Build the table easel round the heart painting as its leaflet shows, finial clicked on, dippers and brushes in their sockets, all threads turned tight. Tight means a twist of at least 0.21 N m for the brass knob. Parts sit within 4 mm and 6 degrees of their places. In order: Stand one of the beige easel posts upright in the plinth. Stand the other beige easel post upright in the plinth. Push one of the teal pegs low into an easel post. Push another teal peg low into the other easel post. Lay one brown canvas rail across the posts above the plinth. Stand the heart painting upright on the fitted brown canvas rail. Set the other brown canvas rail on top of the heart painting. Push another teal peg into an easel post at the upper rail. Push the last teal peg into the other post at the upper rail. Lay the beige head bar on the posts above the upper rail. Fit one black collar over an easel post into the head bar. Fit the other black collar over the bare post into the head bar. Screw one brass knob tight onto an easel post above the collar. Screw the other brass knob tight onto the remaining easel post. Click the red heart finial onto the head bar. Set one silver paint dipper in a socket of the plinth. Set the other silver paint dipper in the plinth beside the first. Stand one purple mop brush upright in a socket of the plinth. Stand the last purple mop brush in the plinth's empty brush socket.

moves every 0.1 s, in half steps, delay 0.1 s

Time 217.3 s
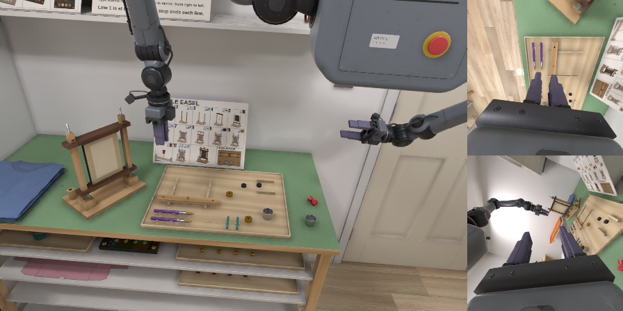C532 R609624503401490497490586550056e708566457 L451629469500600500527500596018e445488443

L569546474500538500500
L569548474500538500500
L566550474500536500500
L566552474500536500500
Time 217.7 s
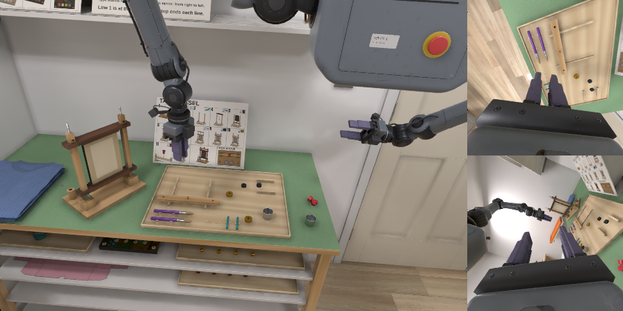C532 R609624503401490497490586550056e708566457 L466639463499600500555500584018e442498446

L564552473500538500500
L565554476500538500500
L560556477500538500500
L559556476500538500500
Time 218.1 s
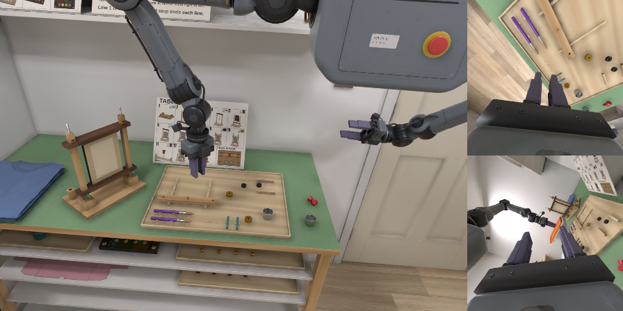C532 R609624503401490497490586550056e708566457 L481652457500600500576500564018e441514450

L556556476500538500500
L555558478500538500500
L552560481500536500500
L547560482500536500500
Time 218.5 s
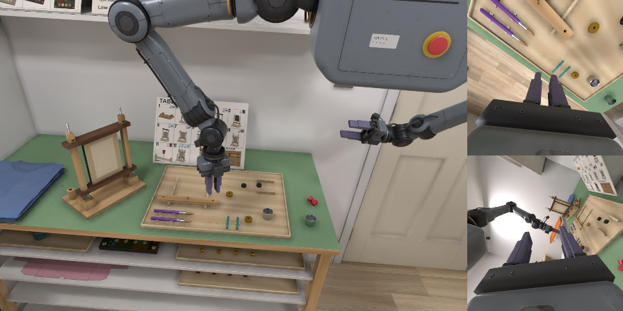C532 R609624503400490497490586550056e708566457 L493665452500600500592500539018e443532451

L541560485500538500500
L537562487500538500500
L529560490500536500500e528560510
L520556491500532500500
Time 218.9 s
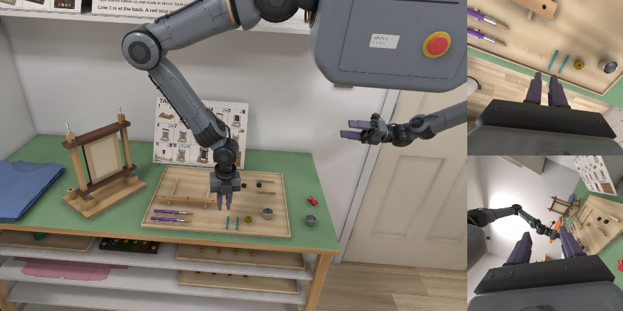C532 R609624503400490497490586550056e708566457 L502679448500600500599500511018e448549451

L513542497500524500500
L507526495500516500500
L501512498
hold
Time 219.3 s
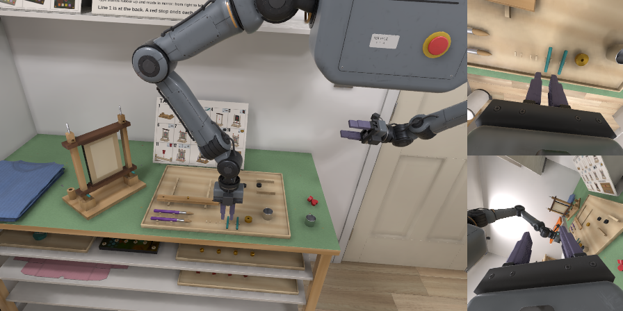C532 R609624503401490497490586550056e708566457 L504687448500600500600500494018e453557453

L500500500500500500500
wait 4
L500514500
L500530500498500499500
L503540500
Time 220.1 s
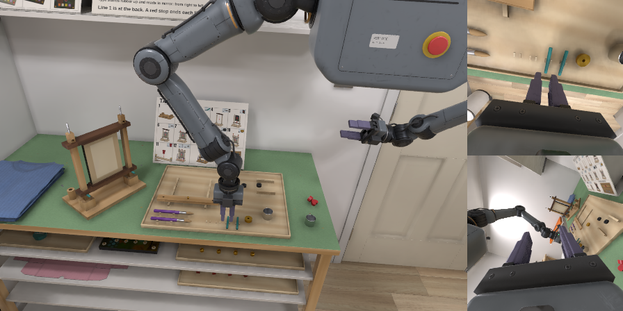C532 R609624503401490497490586550056e708566457 L504689447500600500600500494018e454559453

L503544500
L501538498
L500528500
L499514502
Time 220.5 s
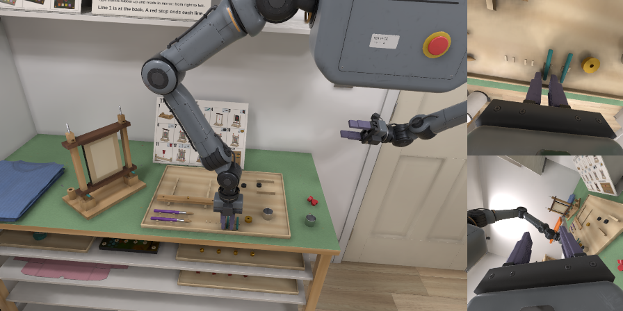C532 R609624503400490497490586550056e708566457 L505698447500600499600500494018e458565453

hold
hold
L500500500500502500482
hold
hold
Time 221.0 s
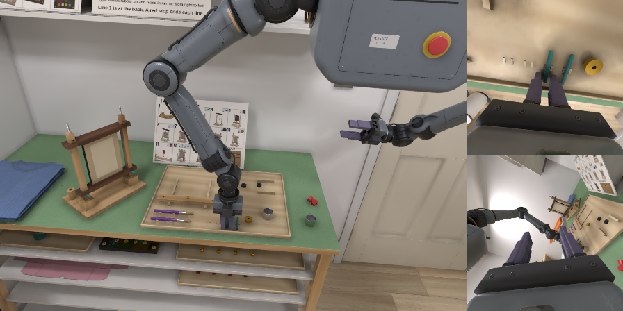C532 R609624503401490497490586550056e708566457 L505699447500600499600500493018e459566453

hold
hold
hold
hold
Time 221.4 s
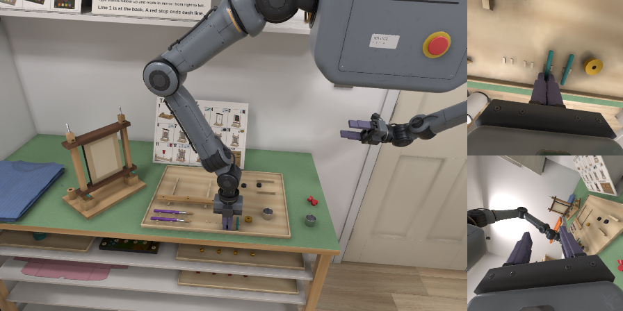C532 R609624503401490497490586550056e708566457 L505699447500600499600500493007e459566453

hold
L500484500
L500466500
L497444503500498500500
L499426507500496500500
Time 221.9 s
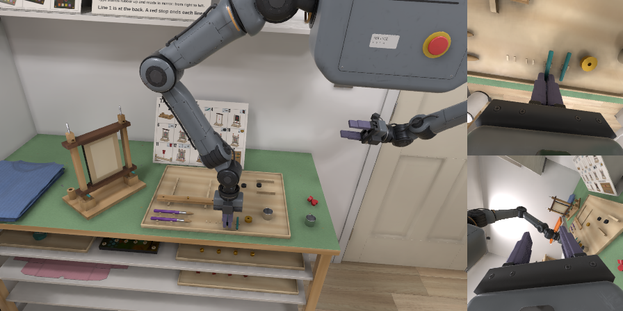C532 R609624503401490497490586550056e708566457 L505694447500600499600500494007e457563453

L499414523500492500500
L500410541500486500500
L498416556500484500500
L496422567500484500500
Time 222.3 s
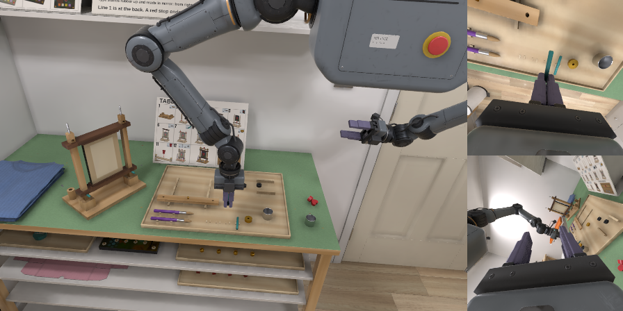C532 R609624503401490497490586550056e708566457 L505675454500600500600500502007e450550454

L491426573498482499500
L487430578498482499500
L482434578499484502500
L477436577499484502500
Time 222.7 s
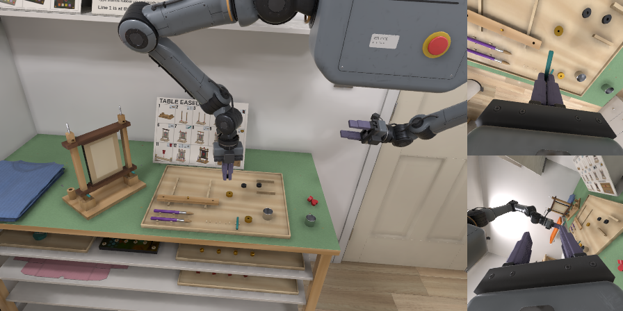C532 R609624503401490497490586550056e708566457 L503658471501600500599499515007e445538457

L469436575500482500500
L457436571500482500500
L443440559500482500500
L429444548499484502500
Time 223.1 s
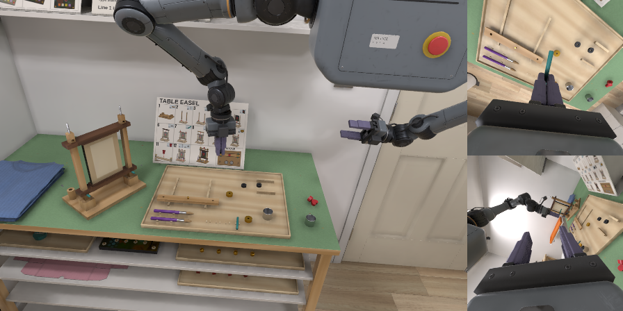C532 R609624503401490497490586550056e708566457 L494644487501600500596499528007e443529458

L417452527500484500500
L408460507500482500500
L404468488500482500500
L403474476500484500500
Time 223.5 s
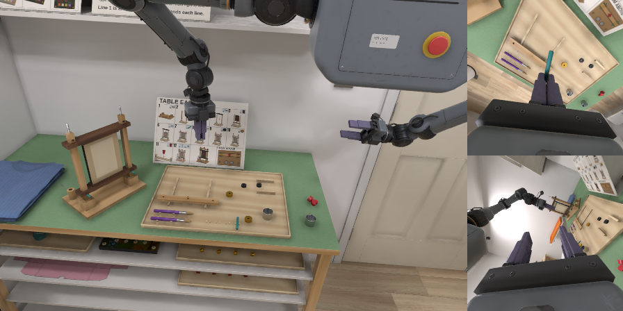C532 R609624503401490497490586550056e708566457 L475634491500600500591500541007e441514452

L404482465500484500500e502438457
L406486456500484500500
L409490450500484500500
L410492446500484500500
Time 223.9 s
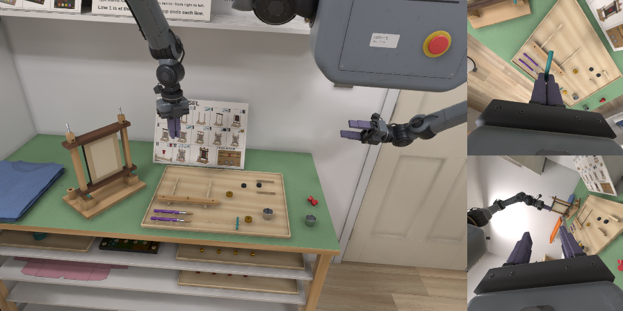C532 R609624503400490497490586550056e708566457 L454630483500600499585500552007e441500443

L411494444500484500500
L412496443500482500500
L412496443500482500500
L412496443500484500500
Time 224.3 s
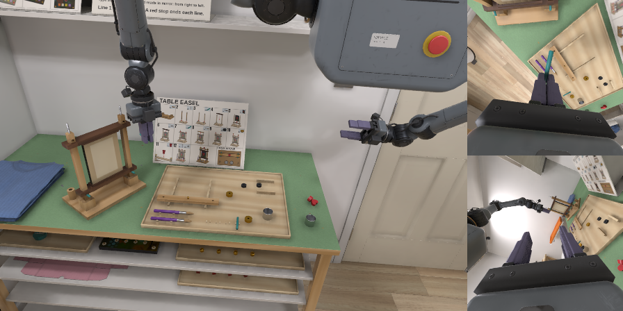C532 R609624503400490497490586550056e708566457 L434629470501600499578500563007e443492439

L411498444500484500500
L411498447502484501500
L409498450500484503500
L408500457499484502500
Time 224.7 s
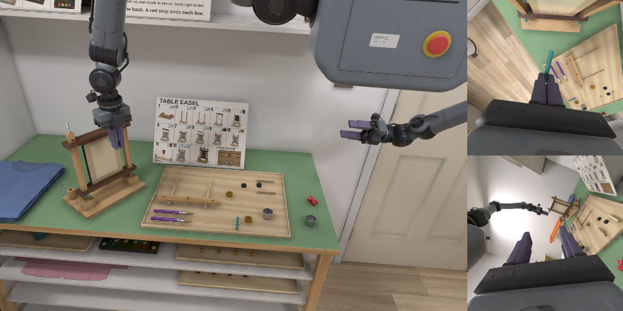C532 R609624503400490497490586550056e708566457 L414628458501600500569500572007e444491437

L410500477500484500500
L419500495500486500500
L440500507499492502500
L464500512
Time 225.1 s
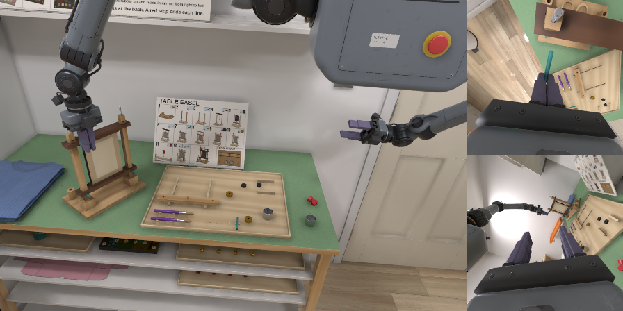C532 R609624503400490497490586550056e708566457 L395628454501600499561500579007e442497439

L484500510
L495500503
L500500500500498500500
hold
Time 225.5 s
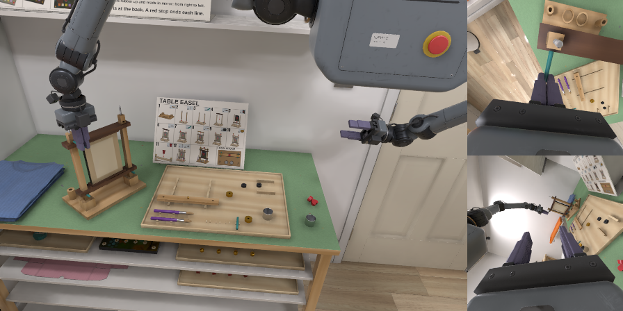C532 R609624503400490497490586550056e708566457 L392628456500600499560501580007e442499441

hold
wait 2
L495502503
L491502508
L490500509
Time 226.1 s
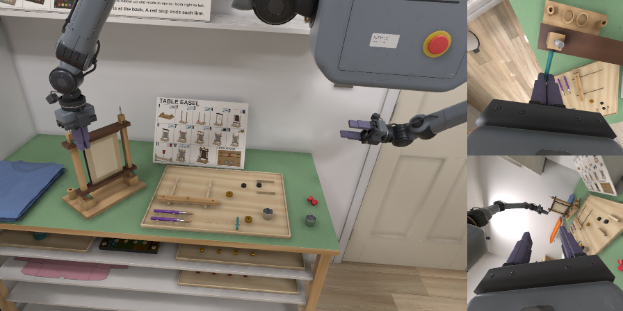C532 R609624503401490497490586550056e708566457 L391628456500600499560501580007e441500441

L488498508
L491500505
hold
hold
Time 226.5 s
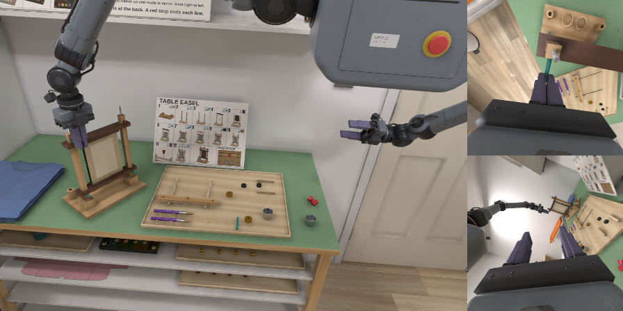C532 R609624503401490497490586550056e708566457 L389628458500600499560501580007e441502442

hold
hold
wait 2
L493500505
L485500511
